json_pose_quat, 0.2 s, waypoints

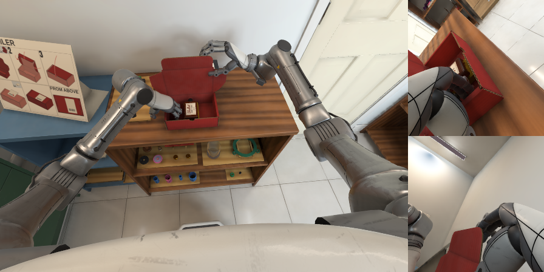R 696 -76 213, 3 91 -41, 22 39 89, 60, tips 12 13 134, 24 90 135, 6 89 135, -11 89 131. L 613 114 27, 21 16 -96, -4 99 16, 70, tips 12 -8 134, 24 -94 135, 6 -94 135, -12 -94 131. Base. Camera 120 -8 637, 53 -5 -85, -9 -100 0
{"right": {"position": [0.696, -0.076, 0.213], "rotation": [0.049, -0.100, -0.832, -0.543], "gripper": 0.060, "thumb": [0.012, 0.013, 0.134], "index": [0.024, 0.090, 0.135], "middle": [0.006, 0.089, 0.135], "ring": [-0.011, 0.089, 0.131]}, "left": {"position": [0.613, 0.114, 0.027], "rotation": [0.106, -0.009, 0.991, 0.080], "gripper": 0.070, "thumb": [0.012, -0.008, 0.134], "index": [0.024, -0.094, 0.135], "middle": [0.006, -0.094, 0.135], "ring": [-0.012, -0.094, 0.131]}, "base": [0.000, 0.000, 0.000]}

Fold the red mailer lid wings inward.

{"right": {"position": [0.691, -0.075, 0.209], "rotation": [-0.003, -0.029, -0.838, -0.545], "index": [0.025, 0.089, 0.135], "middle": [0.006, 0.088, 0.135]}, "left": {"position": [0.614, 0.118, 0.014], "rotation": [0.105, -0.009, 0.989, 0.102], "thumb": [0.012, -0.007, 0.134], "index": [0.025, -0.094, 0.136]}}
